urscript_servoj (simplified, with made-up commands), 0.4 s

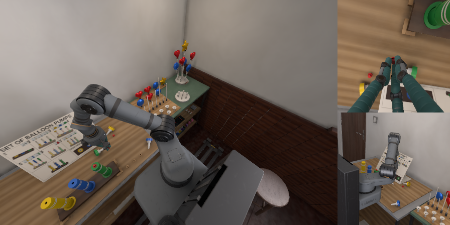R joints 21 -62 49 97 -10 40 -24, 509 204 91, 0 0 -100, -81 59 1, 10. Torso joints 810. Base. Camera -6 114 848, 45 -44 -78, -70 -71 0
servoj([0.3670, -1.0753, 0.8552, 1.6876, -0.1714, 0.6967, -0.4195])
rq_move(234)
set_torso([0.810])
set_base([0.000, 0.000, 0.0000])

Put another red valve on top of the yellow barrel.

servoj([0.1609, -1.0211, 0.7758, 1.5663, -0.2537, 0.9607, -0.3380])
rq_move(255)
set_base([0.000, 0.000, 0.0005])
